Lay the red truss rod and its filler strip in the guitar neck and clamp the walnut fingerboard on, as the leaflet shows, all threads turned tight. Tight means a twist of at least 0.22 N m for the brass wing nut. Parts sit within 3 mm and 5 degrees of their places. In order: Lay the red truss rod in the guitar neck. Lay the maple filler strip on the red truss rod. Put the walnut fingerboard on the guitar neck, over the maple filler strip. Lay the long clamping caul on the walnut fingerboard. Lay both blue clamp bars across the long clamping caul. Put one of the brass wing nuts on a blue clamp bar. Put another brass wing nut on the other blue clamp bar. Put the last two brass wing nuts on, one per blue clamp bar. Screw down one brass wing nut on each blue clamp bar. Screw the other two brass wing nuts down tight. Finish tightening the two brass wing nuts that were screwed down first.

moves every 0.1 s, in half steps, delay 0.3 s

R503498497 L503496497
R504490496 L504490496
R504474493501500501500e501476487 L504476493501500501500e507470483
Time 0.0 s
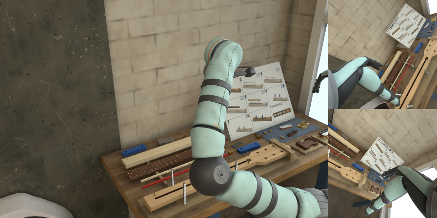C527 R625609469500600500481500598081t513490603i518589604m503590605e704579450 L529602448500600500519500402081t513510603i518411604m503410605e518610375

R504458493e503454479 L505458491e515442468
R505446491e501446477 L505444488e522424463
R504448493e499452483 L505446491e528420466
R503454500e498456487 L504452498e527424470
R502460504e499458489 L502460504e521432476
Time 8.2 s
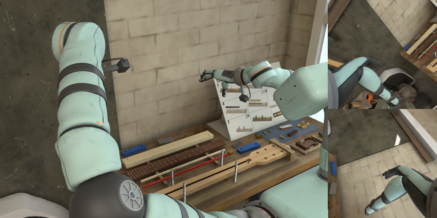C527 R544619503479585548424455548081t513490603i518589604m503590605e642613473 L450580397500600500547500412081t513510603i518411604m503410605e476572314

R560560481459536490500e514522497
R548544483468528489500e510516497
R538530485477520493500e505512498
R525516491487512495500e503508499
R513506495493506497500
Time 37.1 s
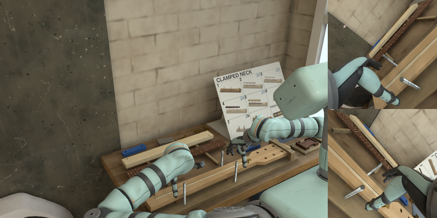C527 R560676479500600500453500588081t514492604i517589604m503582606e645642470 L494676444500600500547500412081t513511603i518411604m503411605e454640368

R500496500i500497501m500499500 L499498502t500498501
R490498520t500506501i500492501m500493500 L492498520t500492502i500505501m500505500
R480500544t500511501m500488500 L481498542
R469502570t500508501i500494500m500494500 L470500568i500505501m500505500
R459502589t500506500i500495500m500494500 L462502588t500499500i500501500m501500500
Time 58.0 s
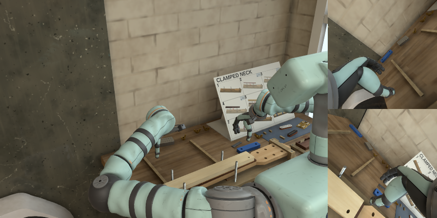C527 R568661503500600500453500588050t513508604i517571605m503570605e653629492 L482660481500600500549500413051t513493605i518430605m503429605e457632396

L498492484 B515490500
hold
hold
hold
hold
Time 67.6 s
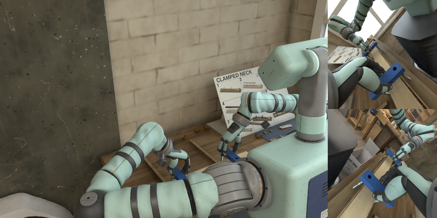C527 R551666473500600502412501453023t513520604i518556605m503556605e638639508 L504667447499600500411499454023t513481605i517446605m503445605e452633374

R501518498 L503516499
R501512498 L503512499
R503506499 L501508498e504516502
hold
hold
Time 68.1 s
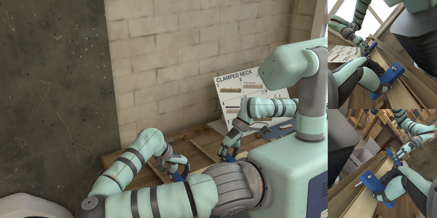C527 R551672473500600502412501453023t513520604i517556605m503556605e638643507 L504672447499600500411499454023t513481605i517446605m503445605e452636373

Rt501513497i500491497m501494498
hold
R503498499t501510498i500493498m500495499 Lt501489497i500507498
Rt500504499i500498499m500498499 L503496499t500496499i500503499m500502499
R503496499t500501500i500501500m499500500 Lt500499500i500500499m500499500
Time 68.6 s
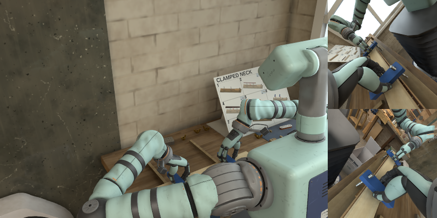C527 R551673473500600502412501453022t514520604i517555605m504555605e639643507 L504673447499600500411499454022t512481605i517446605m503446605e453637373

Rt500498500m500502500 L503496499t500502500i500498500m500498500
Rt500498500i500502500m500503500 L503494499t500502500i500498500m500498500
R501496498t500498500i500503500m500503500 Lt500502500i500498500m500498500
R501490498t500495500i500507500m500507500 L503492499t500504500i500493500m500493500
R503470499t500494500i500507500m500507500 L501474498t501506500i500491500m500491500
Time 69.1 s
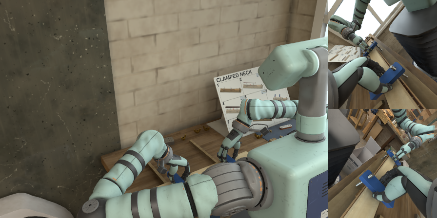C527 R551673473500600502412501453026t514519605i518557605m503557606e639643507 L504673447499600500411499454026t512483605i517445605m503444605e453637373

R500452506500504500500t499496500 L501456498t501503500
R490454539500524500500t499499500 L503450499
R479468576499546502500 L503454499t500499500
R474484600499558502500e506490502 L503470499
R472500610499564502500 L503486499
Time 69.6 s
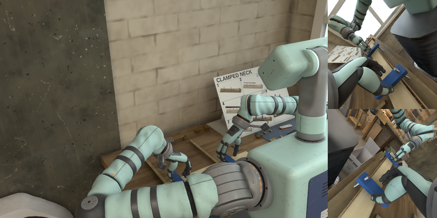C527 R551666475500600502410501456039t513513605i518564605m503565605e638636509 L504666447498600500411499454040t513488605i517436605m503435605e452632374

R473512612500566500500
R475522611500566500500 L501496498
R479532608502566501500
R483540608502566501500
R483542608502564501500
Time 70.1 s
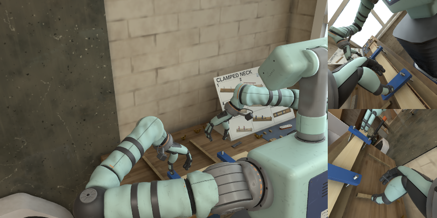C527 R543665504501600500401501512039t513513605i518565605m503565605e637635509 L504661447498600500411499454040t513487605i517435605m503435605e451630375

R483542610504564502500
R481536609504564502500
R479532608502562501500
R477530607503560499500
R479526597503556499500
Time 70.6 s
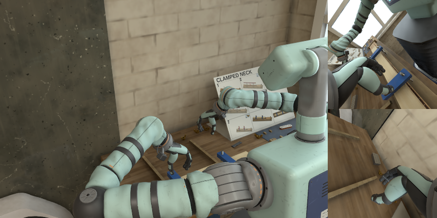C527 R537676535500600499426501567039t513513605i518565605m503565605e627638509 L504661447498600500411499454040t513487605i517435605m503435605e451630374

R487528568504540502500
R495528537504522502500
R500518515504510500500
R502508505502504501500
R503502499502502501500
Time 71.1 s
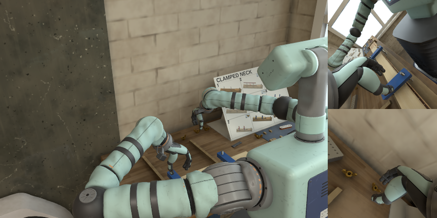C527 R532684558500600499463501593039t513513605i518565605m503565605e609639506 L504661447498600500411499454040t513487605i517435605m503435605e451630374

hold
R503498499500500500500
hold
hold
hold
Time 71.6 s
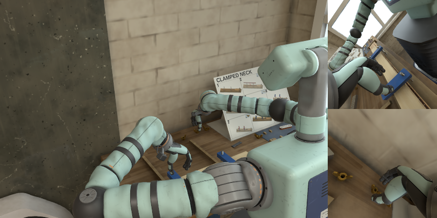C527 R532687561500600500468500595039t513513605i518565605m503565605e606639504 L504661447499600500411499454040t513487605i517435605m503435605e451630374

hold
R505496498
hold
hold
hold
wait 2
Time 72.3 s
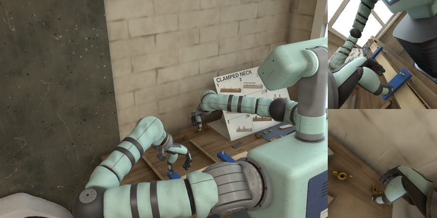C527 R532687561500600500468500595039t513513605i518565605m503565605e607639505 L504661447499600500411499454040t513487605i517435605m503435605e451630374

hold
R504512502t500507500i500495500m500494500
R506526502t500512500i500489500m500488500
R504526502t500513500i500489500m500488500
R503518499t500504499i500496500m500497499
R503508497t500505498i500497499m500498499
R503500497t500501500i500498500m500497500
Rt500502500i500496500
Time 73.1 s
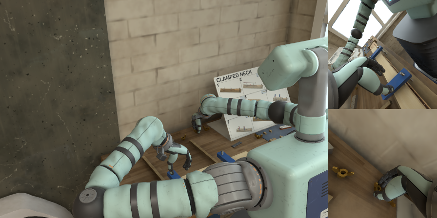C527 R532693561500600500468500595017t513525605i518555605m503554605e606642503 L504661447499600500411499454040t513487605i517435605m503435605e451630374

Rt500502501
Rt500502500i500499500
Rt501507498i500496499m500498499
R503498499t501512496i500493498m500496498
Ri500493497
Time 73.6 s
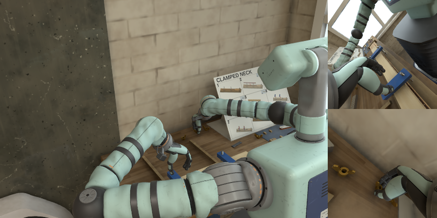C527 R532693561500600500468500595013t513527605i518552605m503552605e606642503 L504661447499600500411499454040t513487605i517435605m503435605e451630374

Rt501511496i499492497m500495498
Rt500509497i499494498
Rt500507498i499496499m501496499
hold
R503494497i500495499 L501496498500498500500
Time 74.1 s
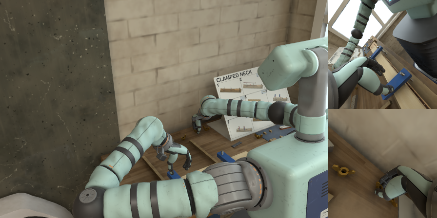C527 R532693561500600500468500595009t513529604i517551605m503551605e606642503 L504661447499600500411499454040t513487605i517435605m503435605e451630374

R502478486500496500500 L490492494501484498500
R496462468500488500500 L478488486501468498500
R491462433500474500500 L464484478500452500500
R485468405500462500500t501509497i500495498 L452480474500440500500
R486472403500460500500t501510497i500494498m500495498 L454480474501442498500
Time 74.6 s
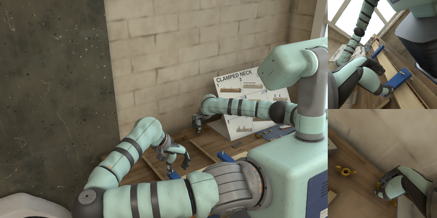C527 R532690559500600500465500594010t513528604i518551605m504551605e607642504 L502660446499600500416500446040t513487605i517435605m503435605e452628372

R487478410498464499500t501512497i499493498 L460482477500448500500
R485478411497464501500e514496504 L466484482498454499500e558348465
R481476399497458501500e509492504 L473486487500462500500e569348490
R482472386498452499500t501510497i500494498 L479486489501470503500e555400497
R480470381498450499500t500507498i500496499m500496499 L487490490500482500500e529456497
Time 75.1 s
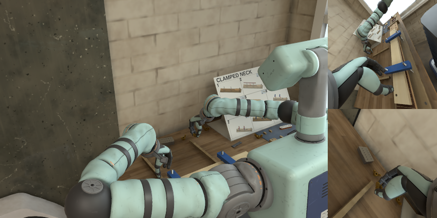C527 R527682533500600501434499575009t513529604i517550605m504551605e617642506 L489656440501600500457500410040t513487605i517435605m503435605e462595351

R478470380498450499500t500504498i500497499m500497499 L494494493500492500500e509488499
R476470380498452499500t500503499i500498499m500498499
R478470380497452501500t500502499i500499499
R478470380497450501500t500504499i500498499 L503496497500500500500
R480470381500450500500t501508498i500496499m500496499 L503496497
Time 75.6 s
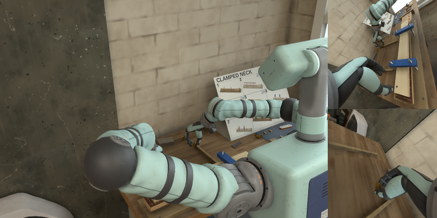C527 R521675501500600501407500538011t513528604i518551605m504551606e615640507 L485654438500600500471500404040t513487605i517435605m503435605e470581350

R481470379500450500500t501512496i500493498m500495498
R479468379498452499500t501513496
R478470380498452499500t501511496
R479472383497452501500t501510497
R480472386497452501500i499495498
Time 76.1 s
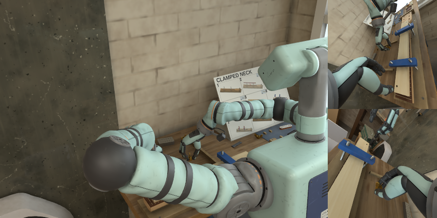C527 R514668468500600501400500492009t513529604i518550605m503551605e602637503 L485654438500600500471500404040t513487605i517435605m503435605e470581350

R484476398500458500500t501509497e440498462
R490494431500472500500e458510470
R496508462499484502500t500507498i500497499m500496499e482514482
R501508483497492501500
R503502493i500496499
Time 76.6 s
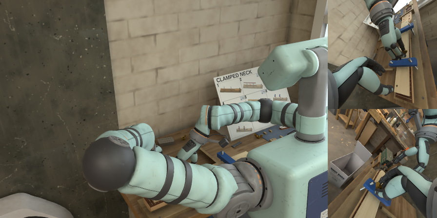C527 R509663441500600501411501454009t513528604i518550605m503550605e586636495 L485654438500600500471500404040t513487605i517435605m503435605e470581350

hold
Rt500506498i499496499
Ri499497499
hold
Rt500505499m500497499
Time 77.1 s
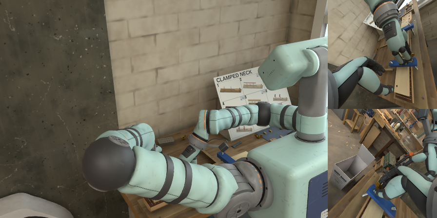C527 R509665438500600500413500451010t513528604i518550605m503551606e585637494 L485654438500600500471500404040t513487605i517435605m503435605e470581350

Rt500506498
Rm501497498
hold
hold
Rt500509498i500496499m500496499
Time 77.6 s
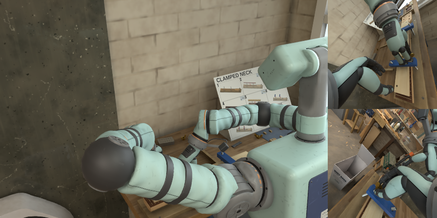C527 R509665438500600500413500451010t513528604i517550605m503550606e585637494 L485654438500600500471500404040t513487605i517435605m503435605e470581350

hold
R500498500
R499498502t500508498
R499496502t500506498i500497499m500496498
R499496502t500504498i500498499m500497498
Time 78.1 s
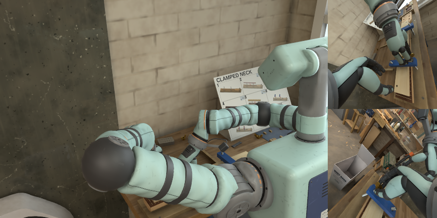C527 R508665438500600500413500451010t513528604i518551605m503551606e585637493 L485654438500600500471500404040t513487605i517435605m503435605e470581350

R502498501t500503499
R503500499t500504499
R503502499t500508498i500497499m500496499
R503504499t500510497i499496499
R504508500
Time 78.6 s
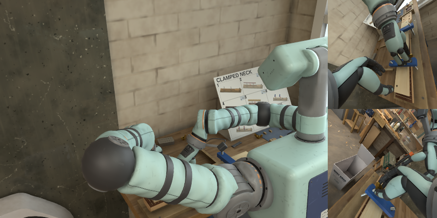C527 R508665439500600500413500451011t513527604i518550605m503550605e585637493 L485654438500600500471500404040t513487605i517435605m503435605e470581350

R504508500m501495498
R503508499t500508498
R503506499t500507498i500496499
R503504499m500496498
Rt500507498i500497499
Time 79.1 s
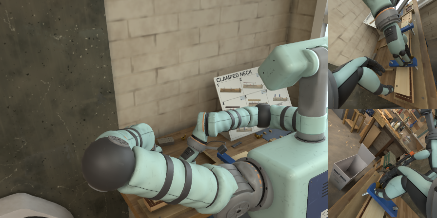C527 R508667439500600500413500451010t513528604i517551605m503551606e586639493 L485654438500600500471500404040t513487605i517435605m503435605e470581350

hold
Rt501508498i500497499
Rt501509498i500496499
Rt500506498i500497499m500497499
Rt500501500i500499500m500499500
R503496499t500499500i500501500m500501500
Rt500498500i500502500m500502500
Rt500498500i500503500m500502500
R503496499t500498500i500503500m500503500
R504488502t500494500i500507500m500508500
R505466504500502500500t500488500i500512500m500512500
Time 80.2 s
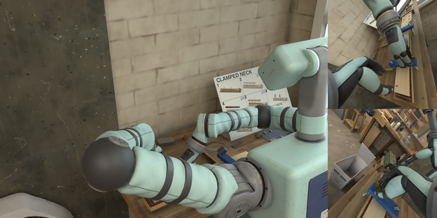C527 R508668439500600500413500451013t513526604i518552605m503552605e586639493 L485654438500600500471500404040t513487605i517435605m503435605e470581350

R508454518500512500500t500490500i500510500
R515468558502534501500t500493500
R524488592500552500500
R530498610500560500500e562494539
R530502614500562500500
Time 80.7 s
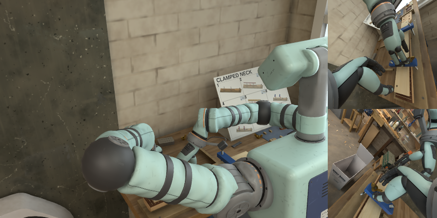C527 R509662442500600500409500458036t513516605i518564605m503564606e589634497 L485654438500600500471500404040t513487605i517435605m503435605e470581350

R529504614500564500500
R527506613503564499500
R527510613503562499500
R526516615502562501500
R524522614500560500500
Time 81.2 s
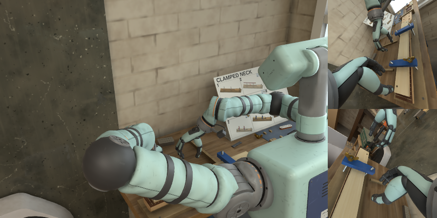C527 R516662474500600499401500516039t512514605i518565605m503565606e605631506 L486654438500600500471500404040t513487605i517435605m503435605e470581350

R524528614501560498500
R525530612503560499500
R525528612503558499500
R526526610502558501500
R527526611502560501500
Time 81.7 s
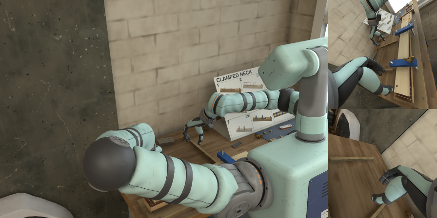C527 R522668502500600499423500563039t512514605i518565605m503565606e612630508 L485654438500600500471500404040t513487605i517435605m503435605e470581350

R535526610501560498500
R542526608501562498500
R547524606503562499500
R548522602503560499500
R547520600502560501500
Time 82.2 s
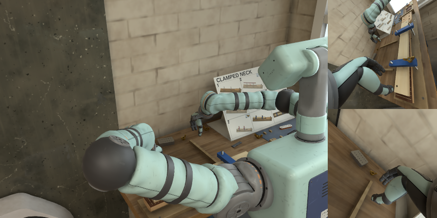C527 R530676537500600499475501597039t512514605i518565605m503565606e611632507 L485654438500600500471500404040t513487605i517435605m503435605e470581350

R542522587502552501500
R531526556503536499500
R518526529503520499500
R508516512
R504506502500502500500
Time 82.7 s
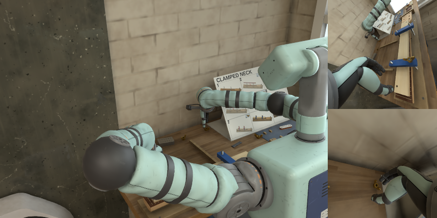C527 R542683563500600499528501596039t512514605i518565605m503565606e601633504 L485654438500600500471500404040t513487605i517435605m503435605e470581350

hold
hold
hold
hold
hold
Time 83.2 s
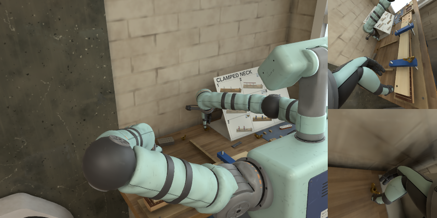C527 R543687566500600500534500594039t512514605i518565605m503565606e598634502 L485654438500600500471500404040t513487605i517435605m503435605e470581350

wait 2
R504512500t500507500i500495500m500494500
R504524502t500512500i500489500m500488500
R504526502t500513500i500489500m500487500
R504520500t500505500i500490500m500494500
R503510497t500504500i500495500m501495500
Rt500501499i500500499m501498499
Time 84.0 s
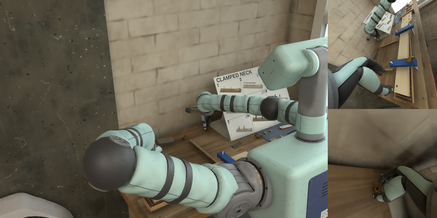C527 R543691567500600500534500594024t512521605i518558605m503557606e597635501 L485654438500600500471500404040t513487605i517435605m503435605e470581350

Rt501507498i500497499m500496499
Rt501512496i500494498m500495498
Rt501513496i499492498m500495498
hold
hold
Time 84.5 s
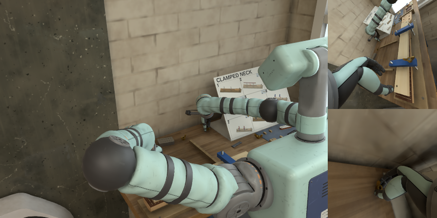C527 R543693567500600500534500594010t513528604i518551605m503550605e596637500 L485654438500600500471500404040t513487605i517435605m503435605e470581350

hold
hold
R502478486500492500500
R500460470500480500500
R499456441500460500500
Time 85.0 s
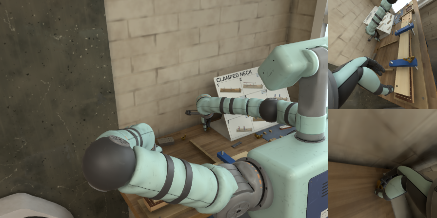C527 R543693567500600500534500594009t513529604i517551605m503550605e596637500 L485654438500600500471500404040t513487605i517435605m503435605e470581350

R497460412500442500500e595492533
R495462396499432502500e587488525
R496464390497428501500
R496464394498428499500
R498466400498426499500
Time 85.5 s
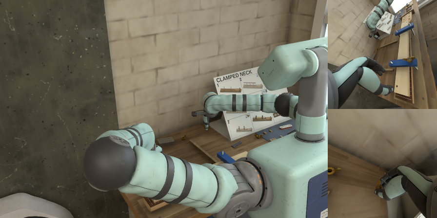C527 R542683549500600501492499600009t513529604i517551605m503550605e617635508 L486654438500600500471500404040t513487605i517435605m503435605e470581350

R501464409498426499500t500510497
R507466416498426499500
R512466425497426501500
R515466428497428501500
R514466430498428499500
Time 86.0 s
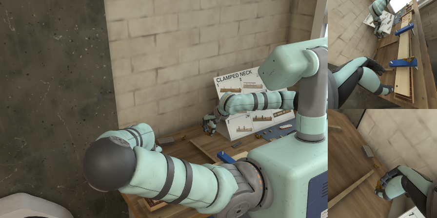C527 R541674523500600501430499571009t513529604i517551605m503550605e633632510 L485654438500600500471500404040t513487605i517435605m503435605e470581350

R514466430498426499500
R514468430497426501500
R515470428497426501500
R519472423498426499500
R524476417498426499500
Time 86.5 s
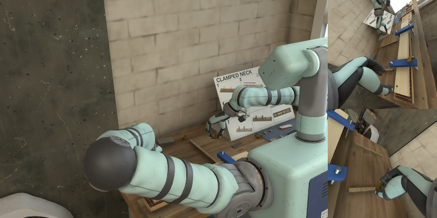C527 R545666503500600501400500510009t513529604i517550605m503550605e641629510 L486654438500600500471500404040t513487605i517435605m503435605e470581350

R529484410498426499500
R534490404498426499500
R536492402498428499500
R535494411497434501500t499510497i500493497
R525506435497452501500
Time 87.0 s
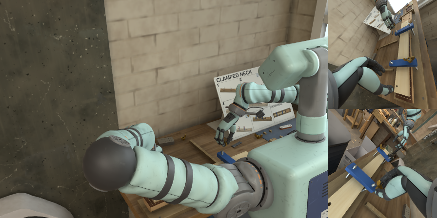C527 R551662483500600501414500449009t513529604i517550605m503550605e640629510 L486654438500600500471500404040t513487605i517435605m503435605e470581350

R515518459498470499500
R509514478498484499500
R506504492500494500500
R503500497
hold
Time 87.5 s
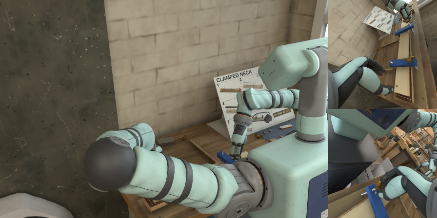C527 R557664465500600500445500416009t511528604i518549604m503550605e635633510 L485654438500600500471500404040t513487605i517435605m503435605e470581350

hold
hold
hold
hold
R500498500t502511497
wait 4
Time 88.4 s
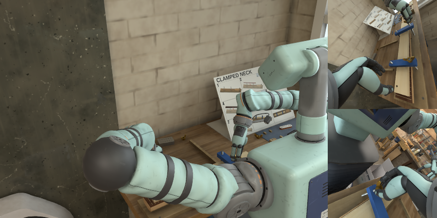C527 R557665465500600500446500416009t512528604i518550604m503550605e635633510 L485654438500600500471500404040t513487605i517435605m503435605e470581350

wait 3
R500498500
R500500500
R501502498
R503506499
R503508499
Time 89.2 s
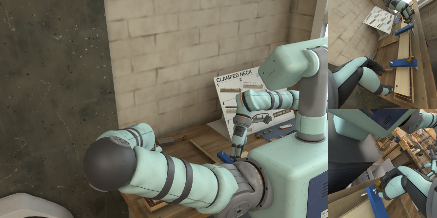C527 R557665465500600500446500416009t512528604i518550604m503550605e634634510 L485654438500600500471500404040t513487605i517435605m503435605e470581350

R503510499
R503510499
R503506499
R503504499
hold
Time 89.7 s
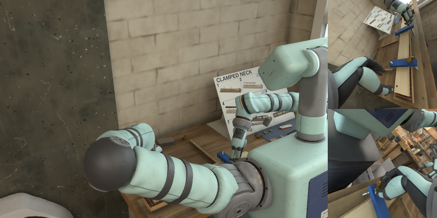C527 R557668465500600500446500416009t512528604i518550604m503550605e635636509 L485654438500600500471500404040t513487605i517435605m503435605e470581350

hold
hold
Le492512499
Le487522495
Rt501507498i500495499m500497499 L505498504e479532498
R503498499t500502500i500499500m500499500 L513506521498498499500e446592510
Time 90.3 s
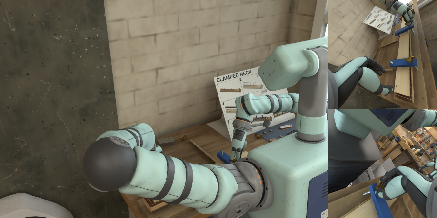C527 R557668465500600500446500416009t512529604i518550604m503550605e635636509 L485654438500600500471500404040t513487605i517435605m503435605e469582350

Rt500499500i500501500m500501500 L514510540500492500500
R501498498t500499500i500501500m500501500e500502500 L515516569502484501500e421712575
Rt500498500i500502500m500502500e499506497 L524520594502482501500e448668626
R504496500t500498500i500503500m500503500 L536524610499482502500e475610648
R506494500t500494500i500507500m500507500 L539526614499482502500e498578646
